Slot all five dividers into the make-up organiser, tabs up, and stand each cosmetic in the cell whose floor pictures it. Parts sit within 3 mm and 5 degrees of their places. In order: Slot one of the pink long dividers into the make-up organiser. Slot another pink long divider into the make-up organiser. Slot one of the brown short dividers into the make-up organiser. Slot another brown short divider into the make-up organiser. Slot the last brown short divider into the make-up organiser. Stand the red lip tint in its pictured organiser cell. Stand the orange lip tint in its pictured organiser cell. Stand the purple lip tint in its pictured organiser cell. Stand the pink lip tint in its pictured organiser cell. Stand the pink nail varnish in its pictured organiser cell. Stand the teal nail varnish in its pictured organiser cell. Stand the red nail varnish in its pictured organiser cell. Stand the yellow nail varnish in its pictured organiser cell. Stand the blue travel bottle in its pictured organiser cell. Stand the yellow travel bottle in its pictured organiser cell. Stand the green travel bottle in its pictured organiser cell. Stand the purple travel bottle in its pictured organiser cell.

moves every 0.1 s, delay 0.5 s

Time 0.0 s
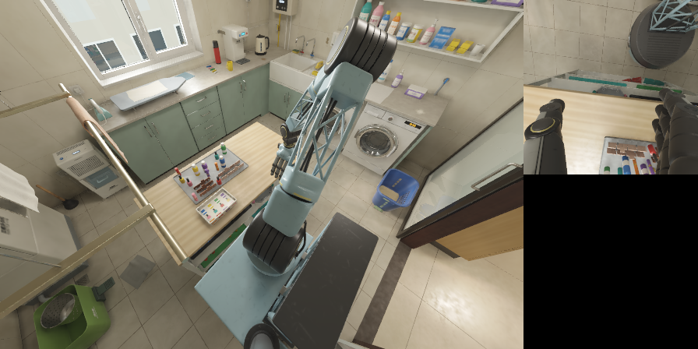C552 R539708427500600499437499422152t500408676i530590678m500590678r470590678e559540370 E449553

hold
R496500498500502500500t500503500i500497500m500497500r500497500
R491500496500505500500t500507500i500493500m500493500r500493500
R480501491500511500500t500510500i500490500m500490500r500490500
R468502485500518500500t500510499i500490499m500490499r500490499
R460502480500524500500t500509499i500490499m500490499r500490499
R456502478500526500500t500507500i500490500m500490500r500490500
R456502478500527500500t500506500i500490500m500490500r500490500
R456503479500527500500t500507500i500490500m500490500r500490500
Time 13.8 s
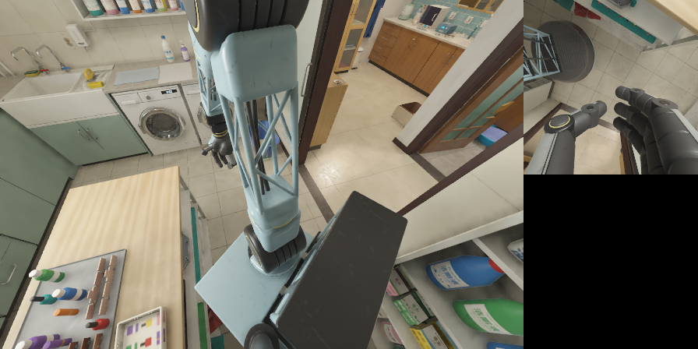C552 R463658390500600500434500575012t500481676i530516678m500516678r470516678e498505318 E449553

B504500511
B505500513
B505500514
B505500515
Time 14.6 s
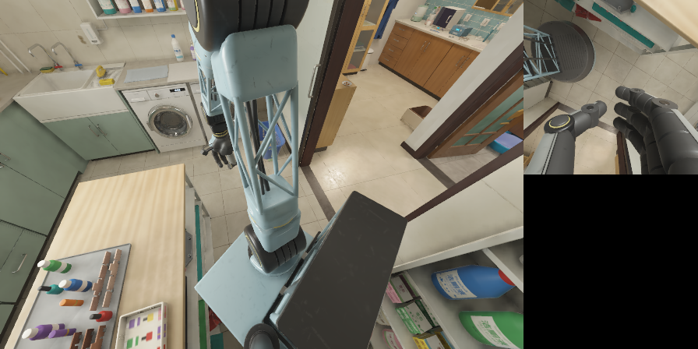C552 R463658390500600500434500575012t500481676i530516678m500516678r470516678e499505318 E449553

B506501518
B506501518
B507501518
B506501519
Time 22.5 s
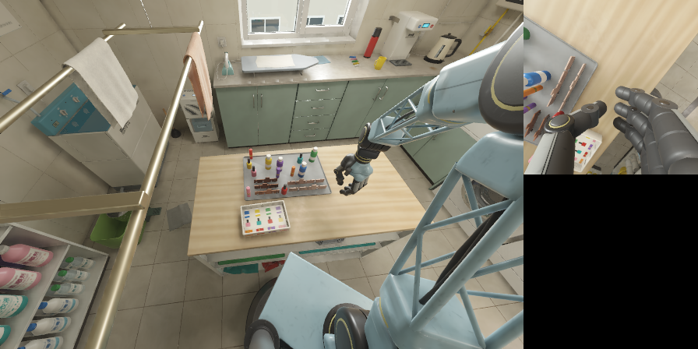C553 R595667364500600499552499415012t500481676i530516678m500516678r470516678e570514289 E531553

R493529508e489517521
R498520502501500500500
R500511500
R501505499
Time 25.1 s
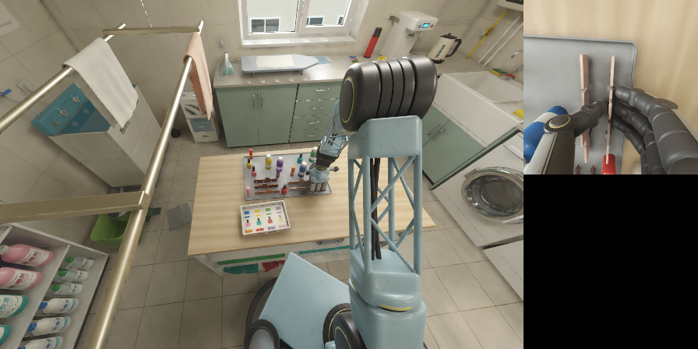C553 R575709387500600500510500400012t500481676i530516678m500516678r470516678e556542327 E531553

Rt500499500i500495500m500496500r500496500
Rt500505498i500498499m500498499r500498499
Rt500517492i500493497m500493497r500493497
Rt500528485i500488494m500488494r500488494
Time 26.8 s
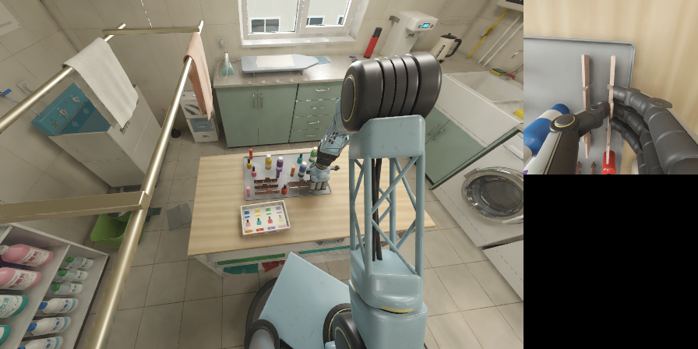C553 R575705387500600500510500400000t500489675i530510678m500510678r470510678e556540325 E531553

R500499500
R500500500
hold
hold
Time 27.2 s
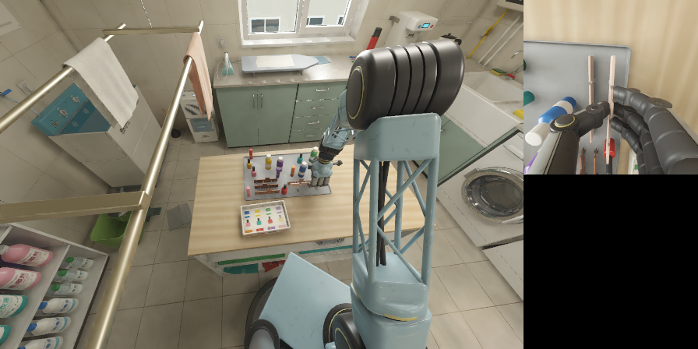C553 R575696387500600500510500400000t500489675i530510678m500510678r470510678e555535319 E531553

hold
R499494499501498500500
R497488498501495500500
R492481493501489500500
R485478488501484500500
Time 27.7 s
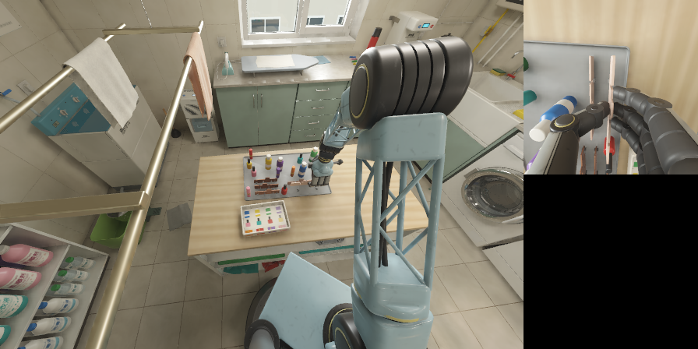C553 R575695387500600500510500400000t500489675i530510678m500510678r470510678e555534319 E531553

R479480485502478501500
R476484483502472501500
R475489481502466501500
R474491480502462502500
R473493480502459503500
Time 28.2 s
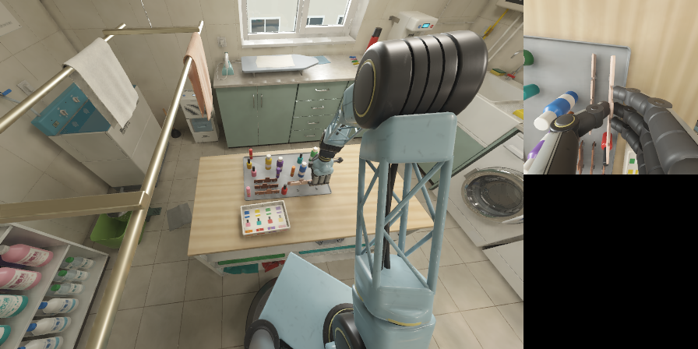C553 R574691386500600501517501401000t500489675i530510678m500510678r470510678e555531315 E531553

R474495480502458503500
R474496481502457503500
R473497480501457504500
R473497481500457504500e522498495
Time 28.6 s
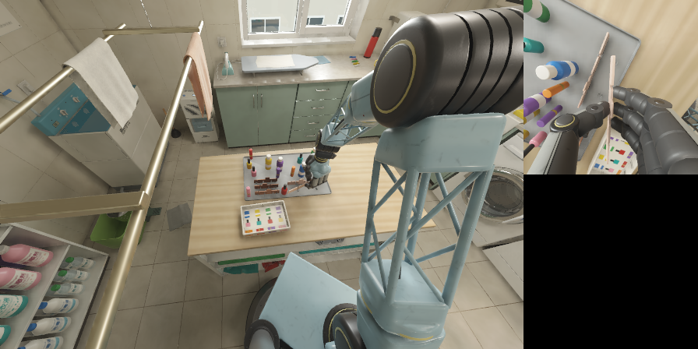C553 R564685380498600504552504415000t500489675i530510678m500510678r470510678e557524306 E531553

R473499480499458504500
R473499481499458504500
R473500481499458505500
R473500481498457505500
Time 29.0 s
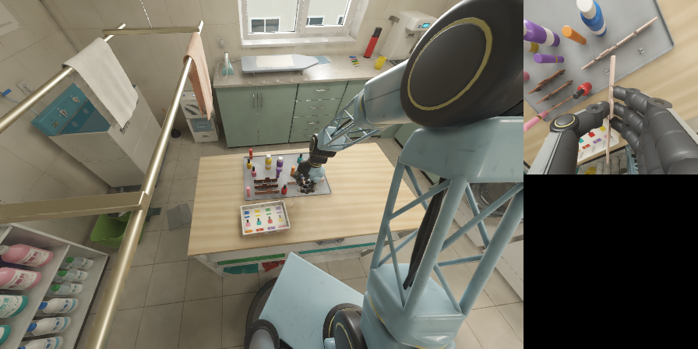C553 R553682371492600504590509458000t500489675i530510678m500510678r470510678e563520300 E531553

R472501481497457504500
R471501482497457503500
R472502482497458503500
R472502481496458502500
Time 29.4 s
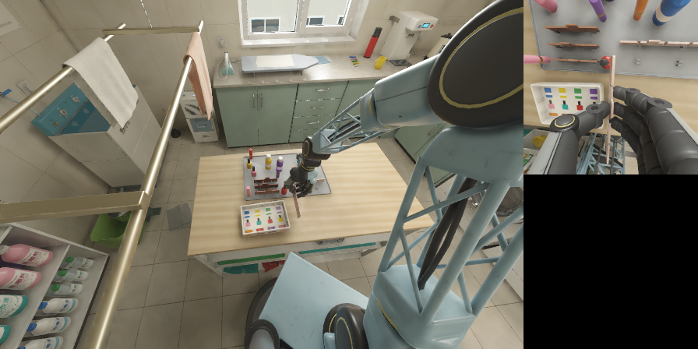C553 R542681363487599498598514516000t500489675i530510678m500510678r470510678e570519299 E531553

R472503480496459502500e496511517
R471504481496462501500e493511517
R472504481497466501500e490511515
R472505481497472500500
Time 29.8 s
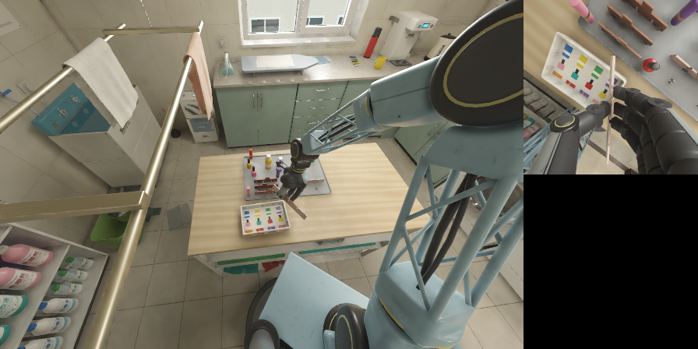C553 R531681355486598486570519568000t500489675i530510678m500510678r470510678e573522302 E531553

R472507481498478500500
R472510481498485500500
R475513482499490500500t500527485i500484492
R480519485499495500500
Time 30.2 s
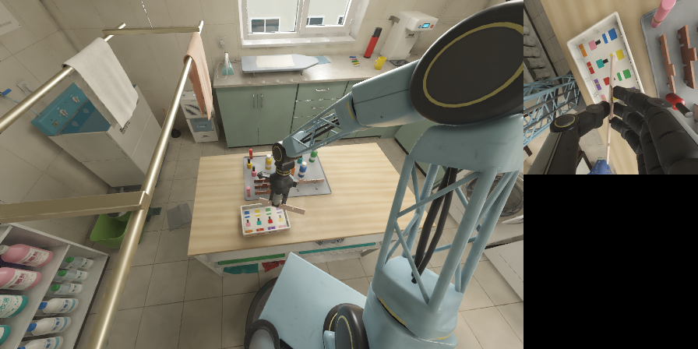C553 R520683347494597476522525594000t500489675i530510678m500510678r470510678e571526308 E531553

R486522490
R493519495
R498513498
R500506500
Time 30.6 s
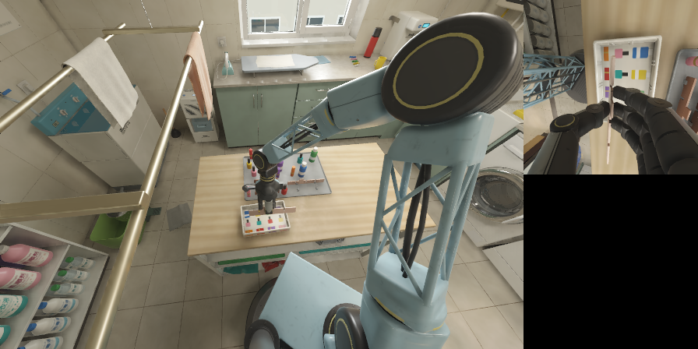C553 R509685340503596472490528596000t500489675i530510678m500510678r470510678e564529313 E531553

hold
R500500500
hold
hold
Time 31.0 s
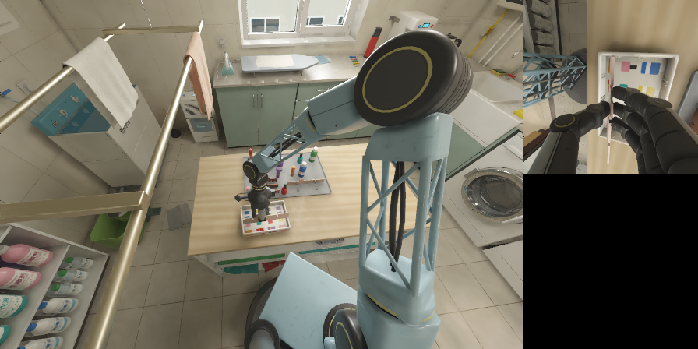C553 R503693335505596472485529595000t500489675i530509677m500510678r470510678e558534318 E531553

hold
hold
R501501500501499500500
R500503499
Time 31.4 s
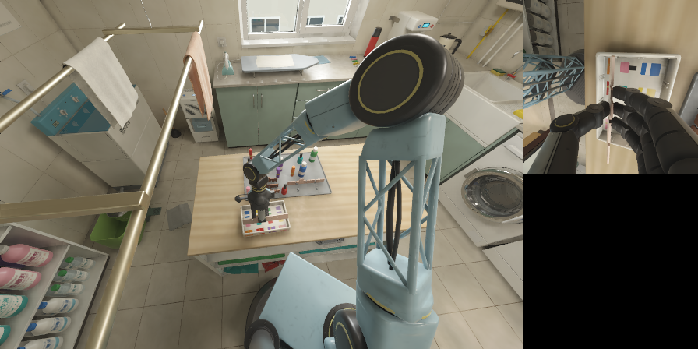C553 R503695335504596472486529595000t500489675i530509677m500510678r470510678e558535319 E531553

R500505498501500499500
R499505498502501499500
R500505498502500498500
R500505498502500499500
R500505498501500499500
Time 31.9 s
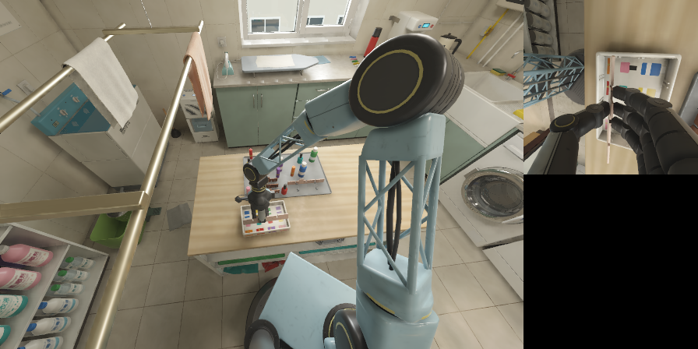C553 R503695335505596472485528595000t500489675i530509677m500510678r470510678e558535319 E531553

R500505499
R500504500
R500504500
R499503500
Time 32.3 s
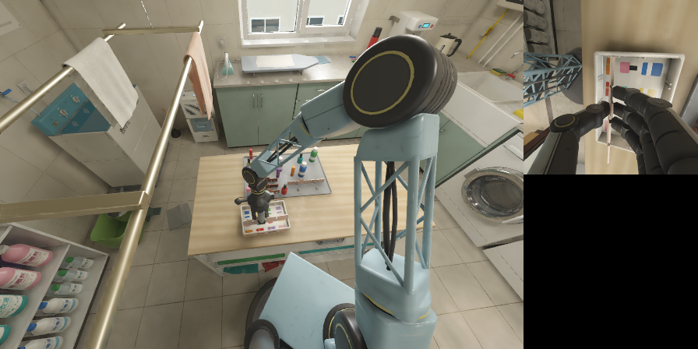C553 R503698334506596474486526595000t500489675i530509677m500510678r470510678e555535319 E531553

R498502500500500501500
R499502501500500502500
R501502502500500502500
R501503502
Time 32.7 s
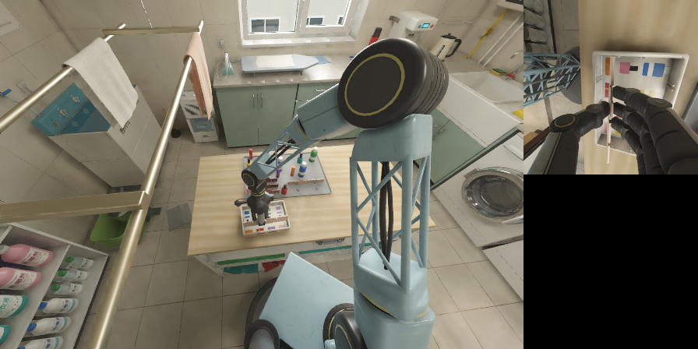C553 R503700334507597475486526596000t500489675i530509677m500510678r470510678e553536320 E531553

R500502502500500501500
R500502502501500501500
R501501500504500501500t500526486m500484492r500483492
R501501497509500501500
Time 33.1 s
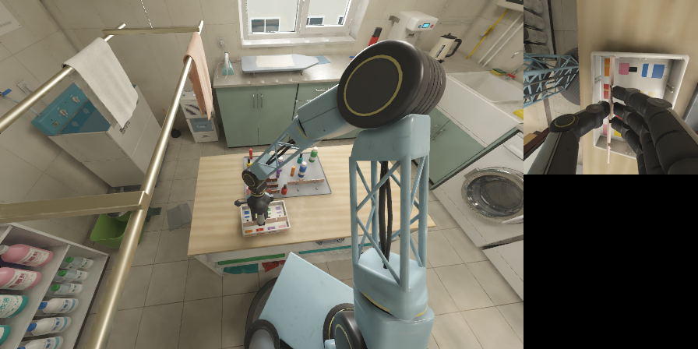C553 R502701334506597475486525596000t500489675i530509677m500510678r470510678e554537321 E531553

R501500494513500502500
R501500493515500502500
R501501493515500502500
R500502494513500502500e469484473
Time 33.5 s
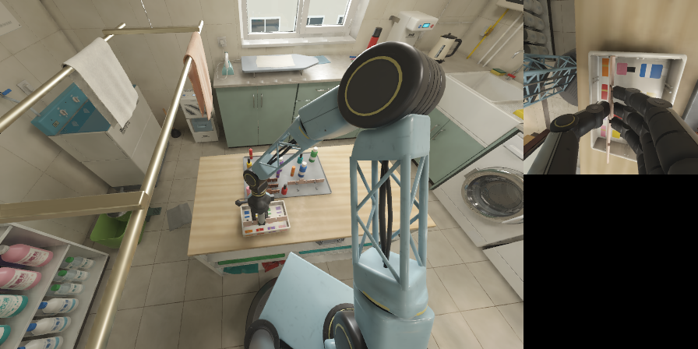C553 R502702335504597476485524596000t500489675i530509677m500510678r470510678e554537322 E531553

R500502494511500502500e471489477
R501503496509500501500
R500502496506500501500
hold
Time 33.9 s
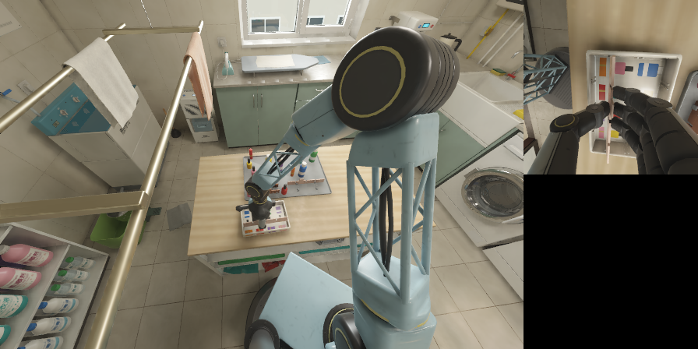C553 R503703334502600493485507599000t500489675i530509677m500509677r470510678e548531314 E531553

R500500499501500500500
hold
hold
R500503500
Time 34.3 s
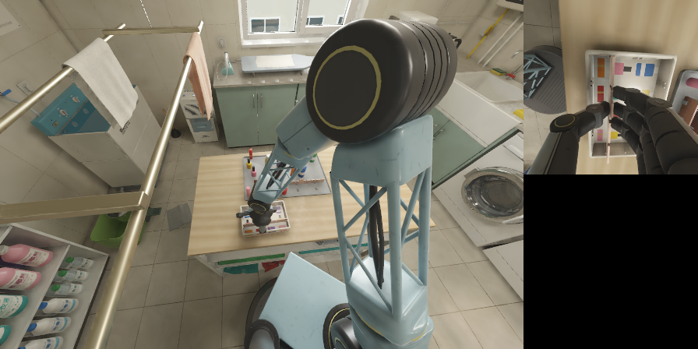C553 R503704332499600508485492599000t500489675i530509677m500509677r470510678e536526304 E531553

R500506500
R500509500
R500509500
R500507500
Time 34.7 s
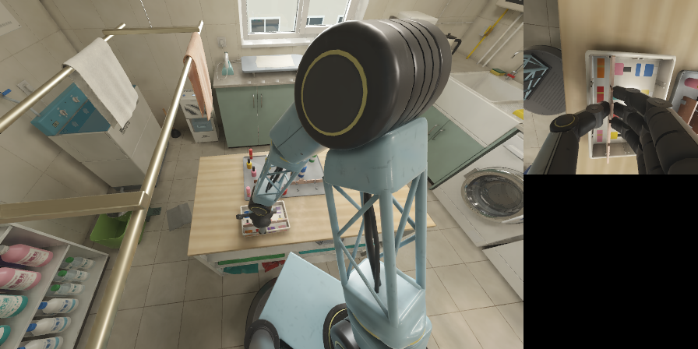C553 R503704332499600509485491598000t500489675i530509677m500510677r470510678e532525301 E531553

R500504500500500499500t500520490i500488495m500488495r500487494
Rt500507497i500496498m500496498r500496498
Rt500499500i500501500m500501500r500501500
hold
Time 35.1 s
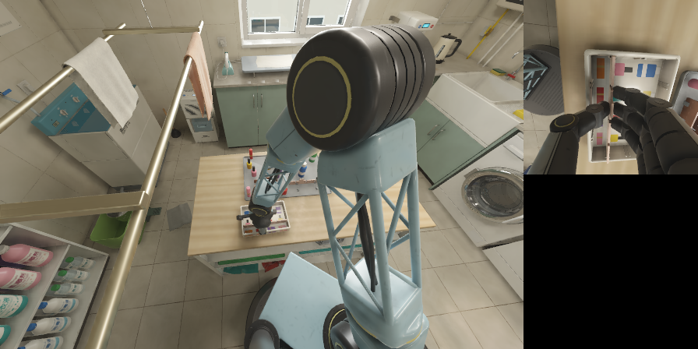C553 R503707332499600509485491598000t500489675i530509677m500509677r470510678e530527302 E531553

hold
Rt500500499i500501500m500501500r500500499
Rt500498500i500503500m500503500r500503500
Rt500497500r500503500
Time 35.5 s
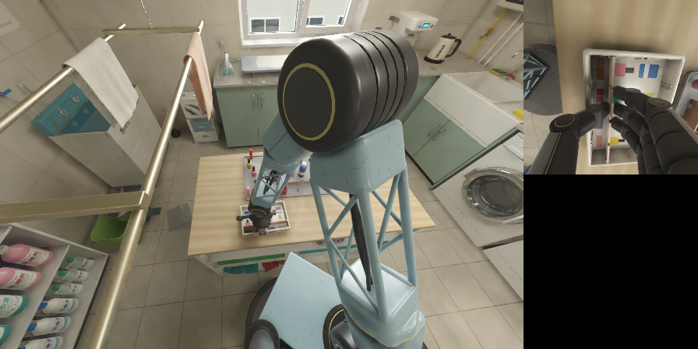C553 R503708332500600509485491598000t500488675i530510678m500510678r470510678e527528303 E531553

hold
hold
Ri500501500m500501500r500501500
Rt500499500
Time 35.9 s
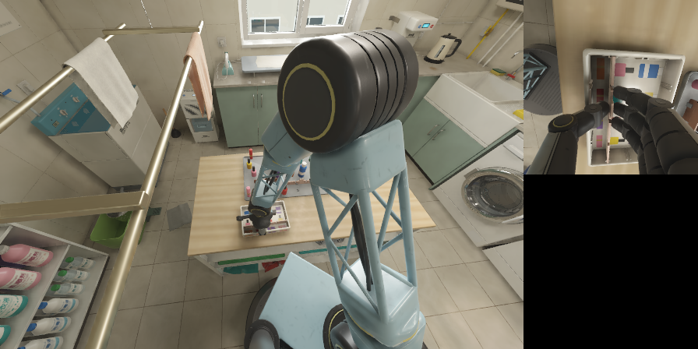C553 R503708332500600509485491598002t500486675i530512678m500512678r470512678e527528303 E531553

Ri500501500m500501500
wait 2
R500494499
R501487500t500498500i500502500m500502500r500502500
R503475502
R508467507m500501500
R521465517501500501500e540479482
R534469529502501501500e534482481
